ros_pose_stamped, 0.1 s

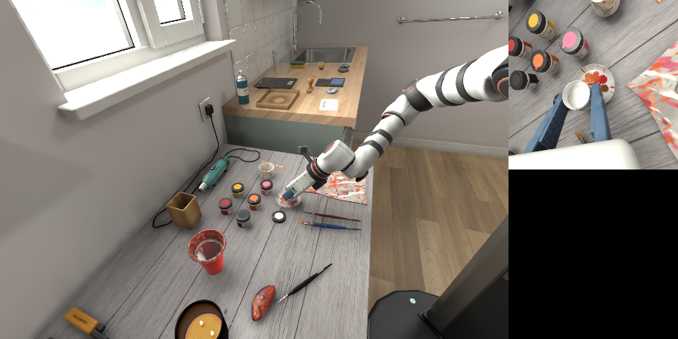R 329 -490 802, 38 -44 -81, -88 -45 -16, 43. Camera 632 22 1345, -25 -76 -60, -92 38 -9
pose: {position: {x: 0.3286, y: -0.4899, z: 0.8020}, orientation: {x: 0.800, y: -0.517, z: 0.292, w: 0.088}}
gripper: {position: 0.0425}

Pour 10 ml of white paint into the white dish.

pose: {position: {x: 0.3256, y: -0.4920, z: 0.7966}, orientation: {x: 0.799, y: -0.520, z: 0.289, w: 0.087}}
gripper: {position: 0.0366}
